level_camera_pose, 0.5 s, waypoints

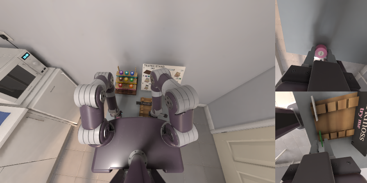R 137 853 218, 0 100 0, 10 0 100, 22. L -186 895 233, 0 100 0, 100 0 -10, 40. Base. Head 0 60. Camera 923, 0 87 50, 100 0 0
R534713305500600500510500600022 L453724308500600500600500490040 B500500500 E500500

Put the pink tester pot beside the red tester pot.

L457717328500600500600500490034
